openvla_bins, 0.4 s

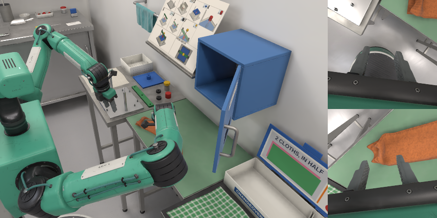R 26 180 1180, 12 81 57, 2 -58 81, 51. L -259 -10 1336, 14 70 70, 76 37 -53, 45. Base. Camera 1760, 0 -81 -58

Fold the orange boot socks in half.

129 131 130 131 126 130 118 128 129 128 128 128 128 105 128 128 128
